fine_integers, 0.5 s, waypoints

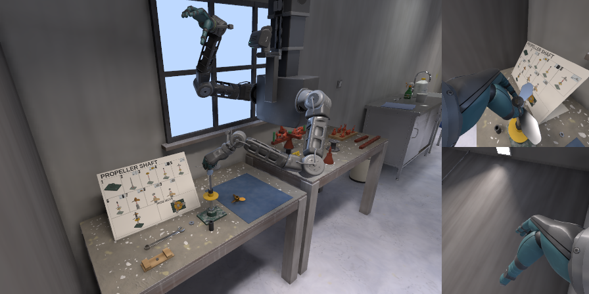R 566 4 936, 70 42 -58, 56 18 81, 96, tips 15 -12 123, 21 106 124, 4 106 125, -13 107 122. L 526 -17 305, -5 -48 -87, -99 13 -1, 13, tips 15 -27 125, 16 -65 125, 7 -45 63, -10 -43 56. Base. Camera 1126 895 851, -55 -74 -37, -79 61 -3
56590,381,93566,13631,20683,11554,9600,1496,-1203,12307,2111,10566,12424,395,10634,12532,-1254,10669,12162,52625,-1678,30479,17927,-20562,4816,1297,1490,-2717,12465,1571,-6517,12549,668,-4509,6314,-993,-4325,5576,0,0,0

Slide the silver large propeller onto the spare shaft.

56596,381,93571,13630,20682,11554,9600,1492,-1200,12307,2112,10562,12425,393,10631,12533,-1256,10666,12164,52595,-1713,28456,17923,-20562,4822,0,1715,-4323,12049,1704,-5045,12136,667,-4512,6307,-993,-4333,5579,16,0,0
